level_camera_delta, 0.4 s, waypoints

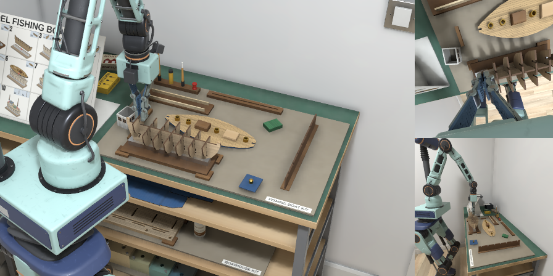R -175 1097 1431, 0 100 0, 93 0 -38, 3. Camera 2017, 0 64 77, 100 0 0

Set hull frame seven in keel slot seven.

R500525500500500500497
